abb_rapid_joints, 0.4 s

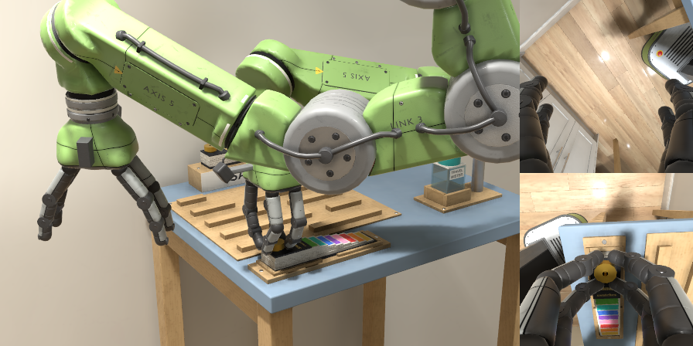R joints -44 -18 79 40 135 127 -161, 381 96 891, 0 0 -100, 94 -34 -1, 4, tips 19 -10 147, 18 10 147, -18 10 147, -18 -11 147. L joints 26 -23 85 57 115 159 121, 442 351 987, 6 -6 -100, -83 -56 -2, 126, tips 18 74 147, 18 -74 147, -18 -74 147, -18 74 147. Torso joints 740. Base. Camera -285 881 1368, 62 -71 -34, -76 -65 -3
T_ROB_R: MoveAbsJ [-44.1,-17.9,79.1,40.4,135.1,127.1,-160.9], vmax, fine, tool0;
T_ROB_R: g_MoveTo 3.8;
T_ROB_R: Set_thumb [18.7,-10.0,146.7];
T_ROB_R: Set_index [18.4,9.8,147.0];
T_ROB_R: Set_middle [-18.4,10.3,147.2];
T_ROB_R: Set_ring [-18.4,-10.8,147.2];
T_ROB_L: MoveAbsJ [25.8,-23.4,84.8,57.5,115.0,159.4,120.9], vmax, fine, tool0;
T_ROB_L: g_MoveTo 126.1;
T_ROB_L: Set_thumb [18.4,74.0,146.6];
T_ROB_L: Set_index [18.4,-74.1,146.5];
T_ROB_L: Set_middle [-18.4,-74.1,146.5];
T_ROB_L: Set_ring [-18.4,74.1,146.5];
Set_torso [740.4];
Set_base [0.0,0.0,0.0];

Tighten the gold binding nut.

T_ROB_R: MoveAbsJ [-44.1,-16.2,73.3,47.0,132.5,131.2,-123.5], vmax, fine, tool0;
T_ROB_R: g_MoveTo 0.0;
T_ROB_R: Set_thumb [18.8,-2.3,144.0];
T_ROB_R: Set_index [18.4,-1.1,143.3];
T_ROB_R: Set_middle [-18.4,-1.1,143.3];
T_ROB_R: Set_ring [-18.4,-0.1,143.1];
T_ROB_L: MoveAbsJ [25.8,-23.4,84.7,57.4,115.0,159.4,120.9], vmax, fine, tool0;
